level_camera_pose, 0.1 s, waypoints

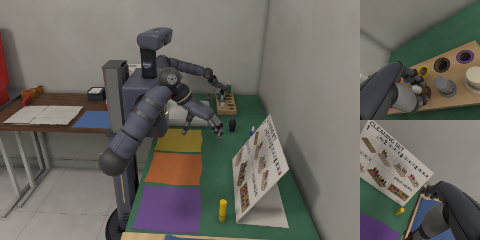R 70 486 871, 0 100 0, 100 0 -8, 96, tips 15 -12 123, 21 106 124, 4 106 125, -13 107 122, -28 104 102. L 287 789 1892, 0 100 0, -97 0 -23, 14, tips 15 -33 124, 24 -61 126, 6 -63 125, -10 -43 56, -22 -42 51. Base. Camera 842, 0 45 89, 100 1 0
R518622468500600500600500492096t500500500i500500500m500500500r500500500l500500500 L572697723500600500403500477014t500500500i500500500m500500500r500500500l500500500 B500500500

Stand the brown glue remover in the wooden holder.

R517621468 L572697723500600499403500477036t500513500i500487500m500487500r500503503l500502502
